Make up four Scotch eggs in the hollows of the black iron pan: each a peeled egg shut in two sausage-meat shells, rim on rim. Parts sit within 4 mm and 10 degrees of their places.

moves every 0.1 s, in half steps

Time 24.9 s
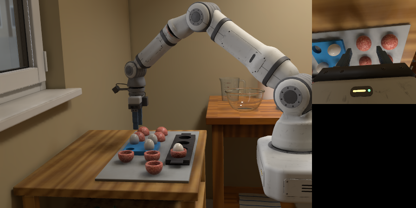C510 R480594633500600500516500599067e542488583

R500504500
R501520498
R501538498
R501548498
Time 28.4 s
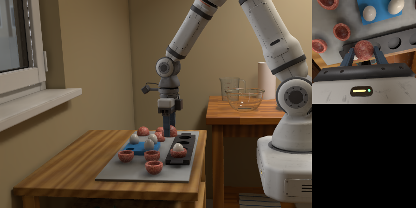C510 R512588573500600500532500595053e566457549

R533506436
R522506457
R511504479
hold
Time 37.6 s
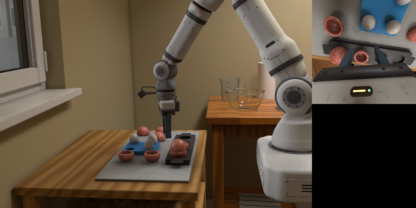C510 R506591585500600500494500600052e561461556

R429488514500536500500
R432494513500532500500
R443502511500522500500
R458504509500514500500
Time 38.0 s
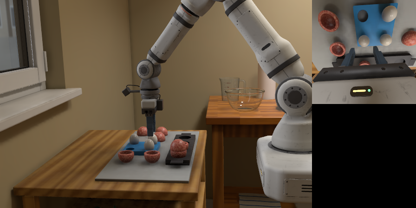C510 R493590587501600500514500599050e554466557

R479504504
R493500501499502502500
hold
hold
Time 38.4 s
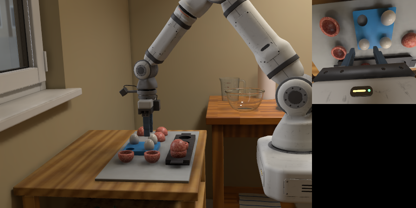C510 R492590588500600500516500599050e552467558

R502518501
R500534500
R500540500
R500536500
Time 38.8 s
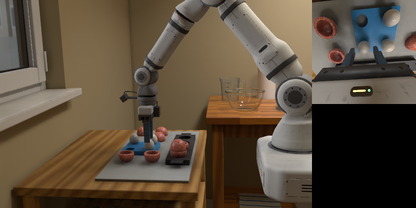C510 R491597588500600500516500599050e549469559

R502526501
R502518501
R500510500
hold
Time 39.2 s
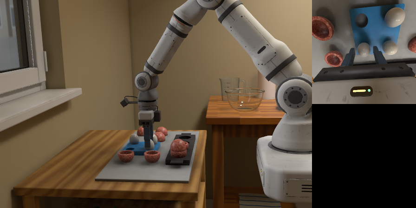C510 R492600588500600500516500599050e547471561

R500500500
R500500500500500500480
hold
hold
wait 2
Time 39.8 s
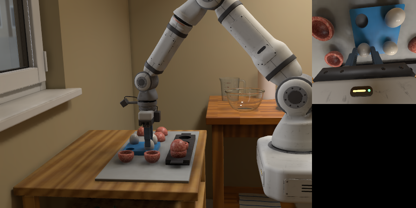C510 R491600588500600500516500599035e547471561

hold
hold
hold
R502482501
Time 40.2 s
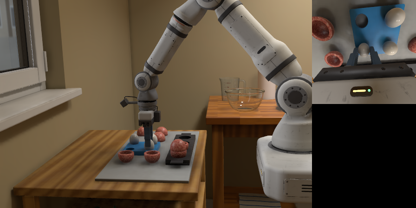C510 R491600588500600500516500599031e547471561

R504466500
R524458495
R548460489
R573464485
